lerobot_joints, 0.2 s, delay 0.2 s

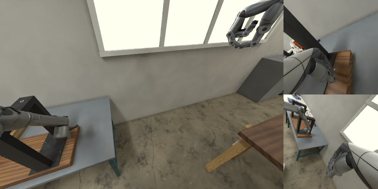R joints 101 98 -51 111 130 -85 0, 474 -335 1424, 0 0 -100, 64 76 0, 0, tips 19 44 122, 20 57 123, 7 47 74, -11 45 65. L joints 66 61 -121 69 -140 39 -51, 583 603 726, 6 9 -99, -56 -82 -11, 0, tips 19 -44 122, 20 -58 123, 7 -49 68, -11 -47 60. Torso joints 777. Base. Head -2 37. Camera 142 -3 1489, 79 -3 -61, -4 -100 0
{"right_j1.pos": 101.2, "right_j2.pos": 98.0, "right_j3.pos": -51.3, "right_j4.pos": 110.7, "right_j5.pos": 129.6, "right_j6.pos": -85.1, "right_j7.pos": 0.4, "right_grip.pos": 0, "right_thumb_x.pos": 18.6, "right_thumb_y.pos": 43.8, "right_thumb_z.pos": 122.0, "right_index_x.pos": 19.8, "right_index_y.pos": 56.7, "right_index_z.pos": 123.3, "right_middle_x.pos": 7.3, "right_middle_y.pos": 46.9, "right_middle_z.pos": 73.8, "right_ring_x.pos": -10.6, "right_ring_y.pos": 44.7, "right_ring_z.pos": 65.4, "left_j1.pos": 65.9, "left_j2.pos": 61.3, "left_j3.pos": -121.2, "left_j4.pos": 68.6, "left_j5.pos": -140.1, "left_j6.pos": 38.8, "left_j7.pos": -51.5, "left_grip.pos": 0, "left_thumb_x.pos": 18.6, "left_thumb_y.pos": -44.1, "left_thumb_z.pos": 121.7, "left_index_x.pos": 19.9, "left_index_y.pos": -58.1, "left_index_z.pos": 123.3, "left_middle_x.pos": 6.9, "left_middle_y.pos": -48.7, "left_middle_z.pos": 67.7, "left_ring_x.pos": -10.7, "left_ring_y.pos": -46.5, "left_ring_z.pos": 60.2, "t1.pos": 777.3, "forward.pos": 0.0, "left.pos": 0.0, "turn_left.pos": 0.0, "pan.pos": -2.0, "tilt.pos": 37.4}

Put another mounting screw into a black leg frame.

{"right_j1.pos": 101.1, "right_j2.pos": 98.0, "right_j3.pos": -51.3, "right_j4.pos": 110.7, "right_j5.pos": 129.6, "right_j6.pos": -85.1, "right_j7.pos": 0.4, "right_grip.pos": 0, "right_thumb_x.pos": 18.5, "right_thumb_y.pos": 45.9, "right_thumb_z.pos": 121.3, "right_index_x.pos": 20.5, "right_index_y.pos": 54.3, "right_index_z.pos": 122.1, "right_middle_x.pos": 7.2, "right_middle_y.pos": 47.0, "right_middle_z.pos": 73.7, "right_ring_x.pos": -10.6, "right_ring_y.pos": 44.7, "right_ring_z.pos": 65.4, "left_j1.pos": 66.9, "left_j2.pos": 61.4, "left_j3.pos": -121.0, "left_j4.pos": 70.4, "left_j5.pos": -139.9, "left_j6.pos": 40.5, "left_j7.pos": -51.4, "left_grip.pos": 0, "left_thumb_x.pos": 18.6, "left_thumb_y.pos": -48.9, "left_thumb_z.pos": 119.9, "left_index_x.pos": 20.5, "left_index_y.pos": -53.7, "left_index_z.pos": 121.2, "left_middle_x.pos": 6.9, "left_middle_y.pos": -47.9, "left_middle_z.pos": 68.3, "left_ring_x.pos": -10.6, "left_ring_y.pos": -46.2, "left_ring_z.pos": 60.5, "t1.pos": 777.4, "forward.pos": 0.0, "left.pos": 0.0, "turn_left.pos": 0.0, "pan.pos": -2.0, "tilt.pos": 37.4}
